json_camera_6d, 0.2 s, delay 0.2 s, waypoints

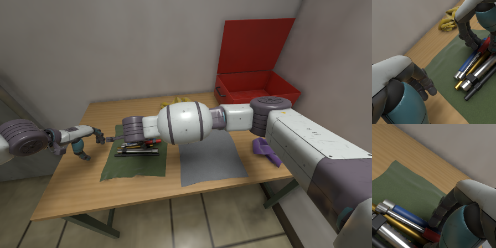R -211 88 724, -1 68 73, -15 -73 67, 32, tips 22 31 153, 29 83 155, 6 84 154. L -415 111 647, 1 68 73, -25 71 -66, 67, tips 21 -14 153, 30 -102 155, 6 -102 155. Base. Head -12 45. Camera 1420, 0 -71 -71
{"right": {"position": [-0.211, 0.088, 0.724], "rotation": [-0.988, 0.107, -0.111, -0.154, -0.727, 0.669], "gripper": 0.032, "thumb": [0.022, 0.031, 0.153], "index": [0.029, 0.083, 0.155], "middle": [0.006, 0.084, 0.154]}, "left": {"position": [-0.415, 0.111, 0.647], "rotation": [0.968, 0.178, -0.178, -0.252, 0.711, -0.656], "gripper": 0.067, "thumb": [0.021, -0.014, 0.153], "index": [0.030, -0.102, 0.155], "middle": [0.006, -0.102, 0.155]}, "base": [0.000, 0.000, 0.000], "head": [-0.211, 0.786]}

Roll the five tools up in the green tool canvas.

{"right": {"position": [-0.211, 0.077, 0.713], "rotation": [-0.986, 0.117, -0.121, -0.168, -0.727, 0.666], "gripper": 0.043, "thumb": [0.022, 0.026, 0.154], "index": [0.029, 0.088, 0.155], "middle": [0.006, 0.088, 0.154]}, "left": {"position": [-0.415, 0.111, 0.646], "rotation": [0.969, 0.177, -0.172, -0.247, 0.713, -0.657], "gripper": 0.067, "thumb": [0.021, -0.015, 0.153], "index": [0.030, -0.102, 0.155], "middle": [0.006, -0.101, 0.155]}, "base": [0.000, 0.000, 0.000], "head": [-0.212, 0.786]}
